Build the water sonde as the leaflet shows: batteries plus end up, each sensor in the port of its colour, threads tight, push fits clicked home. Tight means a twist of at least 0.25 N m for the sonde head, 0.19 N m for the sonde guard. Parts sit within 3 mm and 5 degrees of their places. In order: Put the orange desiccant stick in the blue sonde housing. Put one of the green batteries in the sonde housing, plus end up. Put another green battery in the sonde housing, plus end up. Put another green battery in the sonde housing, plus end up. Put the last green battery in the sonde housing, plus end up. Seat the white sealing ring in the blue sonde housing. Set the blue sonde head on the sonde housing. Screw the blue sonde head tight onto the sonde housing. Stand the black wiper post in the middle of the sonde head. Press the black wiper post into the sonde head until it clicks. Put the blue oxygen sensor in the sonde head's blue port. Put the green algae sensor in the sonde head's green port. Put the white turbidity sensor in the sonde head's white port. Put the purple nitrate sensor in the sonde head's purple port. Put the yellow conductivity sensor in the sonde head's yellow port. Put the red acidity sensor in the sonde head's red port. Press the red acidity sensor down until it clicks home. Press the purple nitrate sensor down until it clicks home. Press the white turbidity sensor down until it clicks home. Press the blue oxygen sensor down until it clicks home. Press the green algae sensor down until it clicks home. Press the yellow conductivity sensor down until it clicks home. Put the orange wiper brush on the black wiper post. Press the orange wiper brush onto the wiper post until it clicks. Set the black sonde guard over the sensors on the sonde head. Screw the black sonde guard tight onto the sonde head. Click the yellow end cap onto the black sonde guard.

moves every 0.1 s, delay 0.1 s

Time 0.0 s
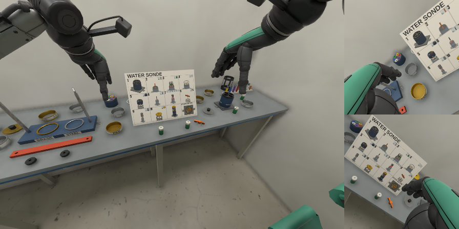C539 R541532331500600500467500594096t515488623i521606624m504606625r487607622l472604602e614533280 L448546339501600500532500405096t515512623i521394624m504394625r487393622l472396602e400535262 E481532

hold
Rm500498500
Ri498500500m500481499r500489501l500498501
Ri496500500m500456485r500458494l502476507
Ri495500500m502445462r502437467l506446496
Rm502460457r503451448l507440468
Ri498500500m502484470l505463455
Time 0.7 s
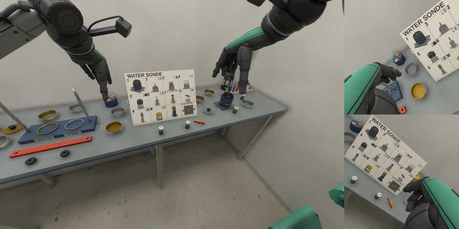C539 R541532331500600500467500594076t515488623i517605624m505552598r489549601l476561605e614533280 L448546339501600501532500405096t515512623i521394624m504394625r487393622l472396602e400535262 E481532

Rm501496488l501490466
Rm500499494l500500486
Ri500499500m500500495r500500495l500501494
Rt500506501i500494501 L493497497500503500500
Rt500511501i500489501 L482494493499507500500
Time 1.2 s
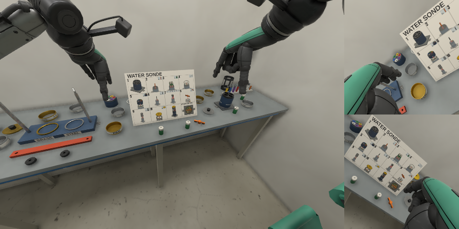C539 R541532331500600500467500594071t515488623i515604624m506544575r490540568l479539561e614533280 L448546339500600500532500405096t515512623i521394624m504394625r487393622l472396602e400535262 E481532

Rt500512501i500486501 L469491489499512500500
R499499499t500513500i500486500 L460488486500516500500
Rt500512500i500487500 L455486484500518500500
Rt500513500i500487500 L454486483500518500500
Rt500513500i500488500 L455486484500517500500
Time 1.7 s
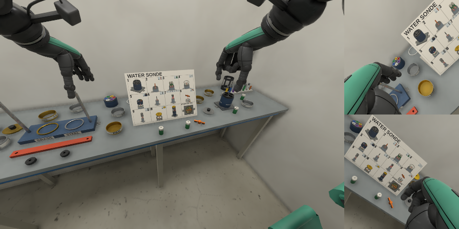C538 R541532331500600500467500594041t515508624i515583625m506544574r490540566l479539560e614533281 L430541333500600500508500400096t515512623i521394624m504394625r487393622l472396602e390537252 E481532

Rt500511500i500488500 L457487484500517500500
Rt500509500i500488500 L462489486500515500500e487498478
Rt500509500i500496500 L469491489500512500500
Rt500509500i500496500 L481493493500508500500
Rt501514496i502484495m500500499r500500498l500500499 L492497497
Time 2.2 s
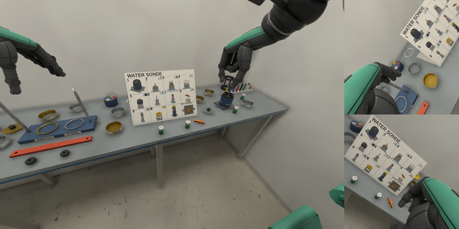C539 R541532330500600500467500594017t515524624i516568625m506544574r490540566l479539560e614533281 L411535326500600500482500402096t515512623i521394624m504394625r487393622l472396602e382537240 E481532

Rt500501500i500498500m500500501r500501500
Rt500504499i500497499m500500501
Rt502521493i503483493m500500498r500500498l501500498
Rt500502500i500499500m500500499r500499500l501500500 L500499500 B501498500
Rt501512496i501489496m500500498r500500498l500500499 B503493500
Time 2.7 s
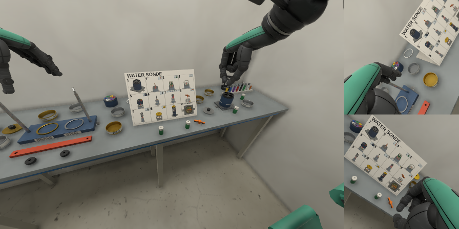C539 R541532331500600500467500594000t516540621i518552622m506544573r490540565l479539558e614533281 L410535326500600500481500402096t515512623i521394624m504394625r487393622l472396602e382537239 E481532

Rt499489503i498513504m500500501r500500501l500500501 B506486500
Ri498511503l500500501 B509479500
Ri498511503 B513471500
Rm500500501 B516464501
B519458501
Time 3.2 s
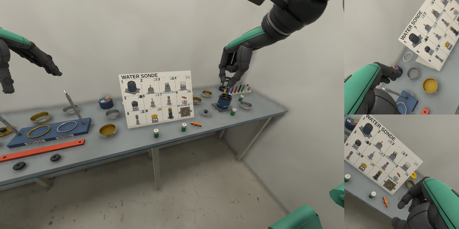C538 R541532331500600500467500594009t515530624i516564625m506544574r490540566l479539559e613533280 L410535326500600500481500402096t515512623i521394624m504394625r487393622l472396602e381537238 E481532

B521453501
B523448500
B525443500
B527438500
B529435501
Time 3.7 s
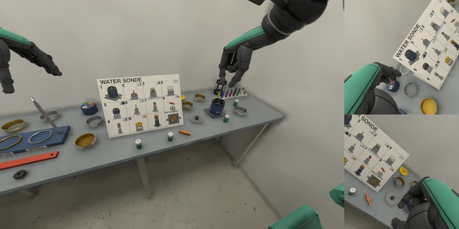C538 R541532331500600500467500594010t515529624i515564625m506544574r490540566l479539559e612533279 L410535326500600500481500402096t515512623i521394624m504394625r487393622l472396602e380537237 E481532

B530433501
B530431501
B531430501
B531429501
B531430501
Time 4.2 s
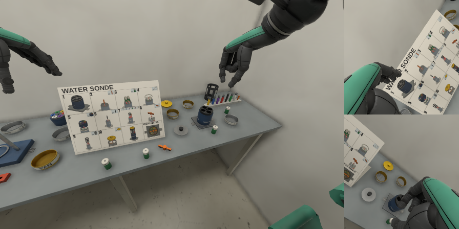C539 R541532331500600500467500594010t515529624i515564625m506544574r490540566l479539559e611533278 L410534326500600500481500402096t515512623i521394624m504394625r487393622l472396602e379537236 E481532

B530431501
B530434501
L499500499 B528436500
B526440500
B524444500
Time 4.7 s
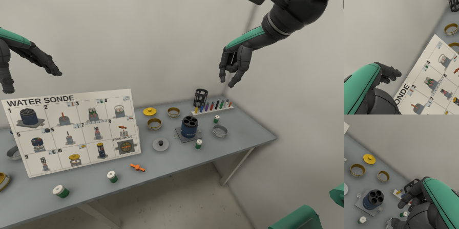C539 R541532330500600500467500594010t515529624i515564625m506544574r490540566l479539559e614532280 L410535326500600500481500402096t515512623i521394624m504394625r487393622l472396602e382537239 E481532

B523449501
B520454501
B518461501
B515467500
B512474500
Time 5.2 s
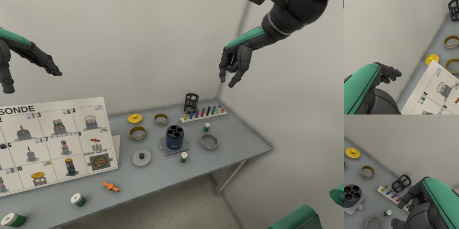C539 R541532330500600500467500594010t515529624i515564625m506544574r490540566l479539559e612533279 L410535326500600500481500402096t515512623i521394624m504394625r487393622l472396602e380537237 E481532

B508481500
B505488500
hold
hold
hold
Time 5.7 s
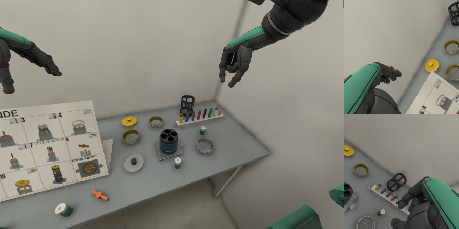C539 R541532330500600500467500594010t515529624i515564625m506544574r490540566l479539559e614533280 L410535326500600500481500402096t515512623i521394624m504394625r487393622l472396602e381537239 E481532

hold
hold
hold
hold
hold
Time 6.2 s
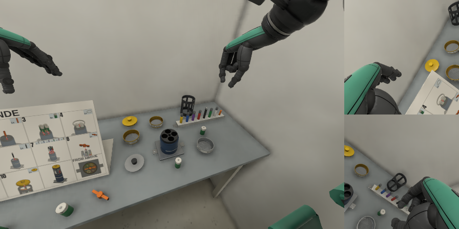C539 R541532330500600500467500594010t515529624i515564625m506544574r490540566l479539559e614533280 L410535326500600500481500402096t515512623i521394624m504394625r487393622l472396602e381537239 E481532

hold
E510502
E535507
E569513
E597518
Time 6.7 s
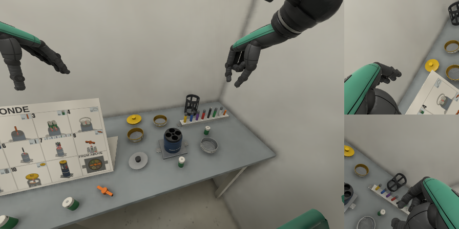C540 R552532326500600500477500597010t515529624i515564625m506544574r490540566l479539559e619532268 L421534335500600500471500404096t515512623i521394624m504394625r487393622l472396602e384536251 E487533

E609520
E598518
E568513
hold
hold
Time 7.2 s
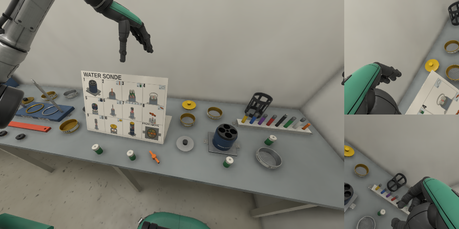C545 R589530295500600500520500598010t515529624i515564625m506544574r490540566l479539559e626530214 L474532358500600500433500426096t515512623i521394624m504394625r487393622l472396602e405534299 E512538

hold
hold
hold
hold
R512496506500501500500
R525493512500503500500
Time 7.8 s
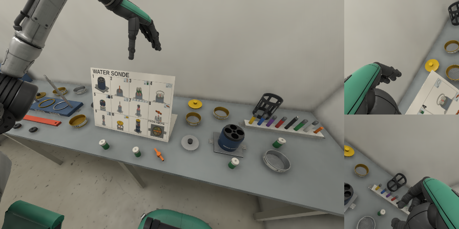C545 R590530293500600500522500598010t515529624i515564625m506544574r490540566l479539559e625530212 L477532359500600500432500427096t515512623i521394624m504394625r487393622l472396602e406534300 E513538

R538500518500504500500
R545510522500505500500
R549519524500505500500
R549523524500505499500
R548526523500505499500
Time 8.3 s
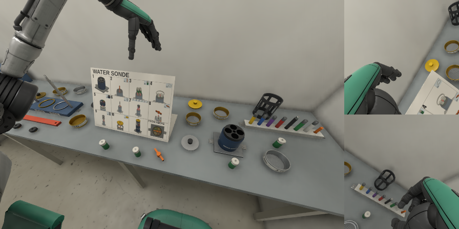C545 R613534305499600499530501595010t515529624i515564625m506544575r490540566l479539559e625532213 L477532359500600500432500427096t515512623i521394624m504394625r487393622l472396602e406534300 E513538

R547528522501505499500
R546530522501505499500
R545531522501505499500
R543534521500505499500
R542536521501505499500
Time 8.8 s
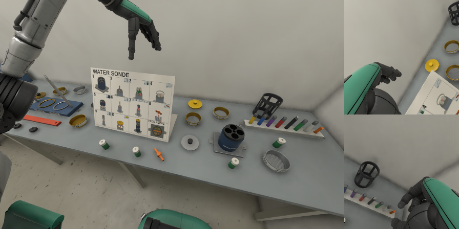C545 R634547315499600500537501593010t515529624i515564625m506544575r490540566l479539559e626534215 L477532359500600500432500427096t515512623i521394624m504394625r487393622l472396602e406534300 E513538

R541538520501505499500
R540539519501505499500
R537541518500504499500
R535544517500504499500e497509517
R531547516501503499500
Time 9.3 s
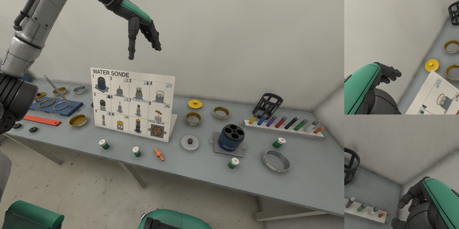C545 R655570326500600499545501589010t515529624i515564625m506544575r490540566l479539559e624540224 L477532359500600500432500427096t515512623i521394624m504394625r487393622l472396602e406534300 E513538

R528549514501503499500
R523551511
R518551508501502499500
R511545505
R505535503
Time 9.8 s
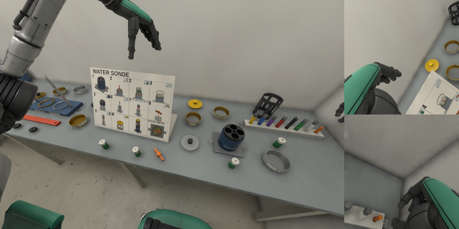C545 R666592331500600500548500588010t515529624i515564625m506544575r490540566l479539559e622546231 L477532359500600500432500427096t515512623i521394624m504394625r487393622l472396602e406534300 E513538

R501519501
hold
R500500500500501500500
hold
hold
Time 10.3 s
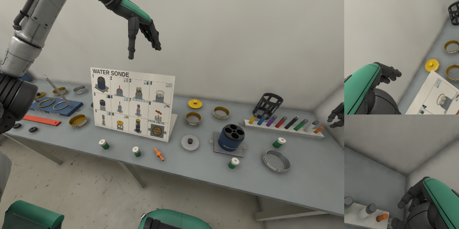C545 R667599332500600500549500587010t515529624i515564625m506544575r490540566l479539559e621549232 L477532359500600500432500427096t515512623i521394624m504394625r487393622l472396602e406534300 E513538

R493507499
R487515498
R489521498
R496519500t500502500i500498500
R499513500500499500500t500504500i500496500
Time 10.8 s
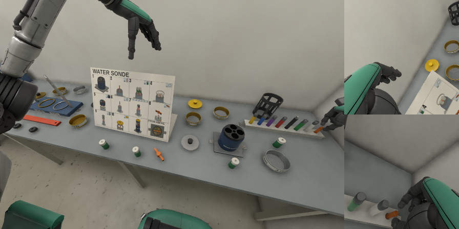C545 R663605331500600500549500587010t515529624i515564625m506544575r490540566l479539559e622550230 L477532359500600500432500427096t515512623i521394624m504394625r487393622l472396602e406534300 E513538

Ri500495500
R500500500t500503500i501495500
Rt500503500i501495500
Rt500503500i501495500
Rt500503500
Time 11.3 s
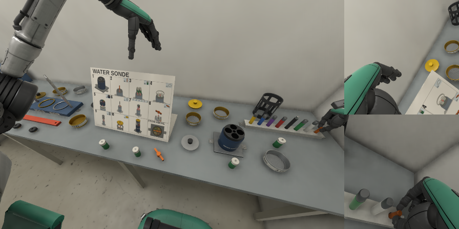C545 R663608331500600500548500588002t515534624i516558626m506544575r490540566l479539559e621551231 L477532359500600500432500427096t515512623i521394624m504394625r487393622l472396602e406534300 E513538

Rt500504499i500495498m500500499
Rt501509497i501491496m500500497r500500498l500500498
R500497499t501514495i502487494r500500497
R500485499m500500497l501500497
R499470500i502487495m500500497r500500497
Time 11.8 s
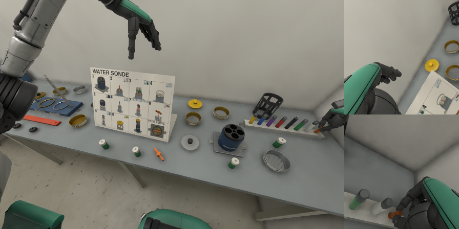C545 R663606331500600500548500588000t515535624i516556625m506544571r490540563l479539557e621551230 L477532359500600500432500427096t515512623i521394624m504394625r487393622l472396602e406534300 E513538

R497457500m500500497r500500497l501501498e504484496
R493449500500499500500m500500497r500500497l500500498
R487447499500497500500
R479450498500495501500m500500497r500500497l500500498
R470454497500494501500
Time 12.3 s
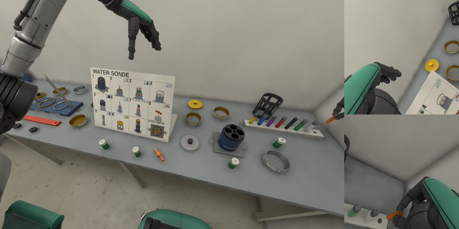C545 R660584331501600500546499589000t515536624i516556625m506544568r491540560l479539554e623545229 L477532359500600500432500427096t515512623i521394624m504394625r487393622l472396602e406534300 E513538

R463459496500492500500m500500497l500501498
R456466496499490500500m500500497r499501498
R452472495499489501500
R448480495500488501500
R446485495500488501500m500501499r500502499l500501499
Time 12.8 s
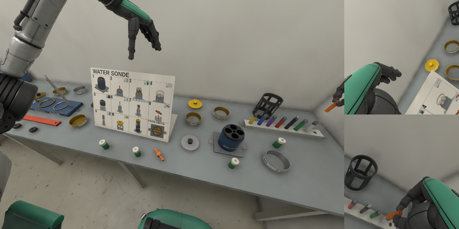C545 R639566329501600500532500595000t515536624i516556625m507544564r490541557l479540552e624540224 L477532359500600500432500427096t515512623i521394624m504394625r487393622l472396602e406534300 E513538

R445491494500488501500
R444494494499488501500e501495496
R444498494499487501500e500498500
R444500495500487501500e500499501
R444504495500487501500e499502504
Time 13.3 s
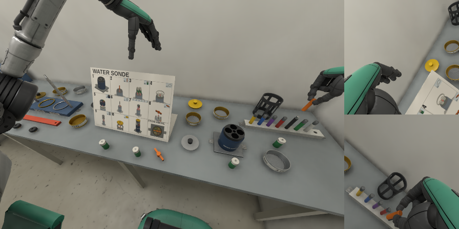C545 R611562326501600500510500599000t515536624i516556625m507545563r490542556l478541551e625539221 L477532359500600500432500427096t515512623i521394624m504394625r487393622l472396602e406534300 E513538

R444506494500488501500
R444508494500488501500
R445511494500488501500
R446514494499488500500
R447516495499488500500
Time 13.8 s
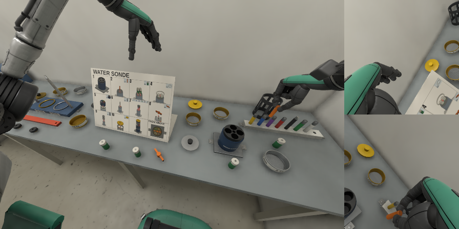C545 R583567323500600500489500599000t515536624i516556625m507545563r490542556l478541551e624541225 L477532359500600500432500427096t515512623i521394624m504394625r487393622l472396602e406535300 E513538

R450520495500489501500
R455523495500490501500
R468525495500493501500
R482524497500496500500e499506503
R494516499500498500500
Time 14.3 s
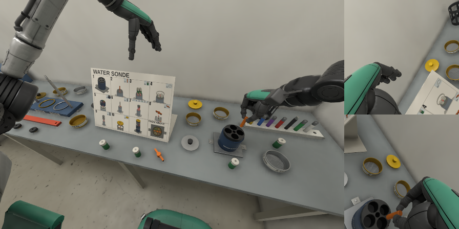C545 R562578320500600500473500596000t515536624i516556625m507545563r490542556l478541551e622547232 L477532359500600500432500427096t515512623i521394624m504394625r487393622l472396602e406534300 E513538

hold
hold
hold
Rt502514495i503485495r500501500
R498501500t502515495i503484494
R496503499
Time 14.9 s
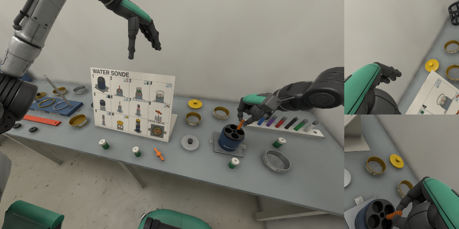C545 R561581320500600500472500596000t515536624i516556625m507545563r490543556l478541551e622547232 L477532359500600500432500427096t515512623i521394624m504394625r487393622l472396602e406534300 E513538

R495504499
R495504499t502510497i501489496l500501500
R495503499499500500500t501506499i500493498
R496503499
R498503500l501500500
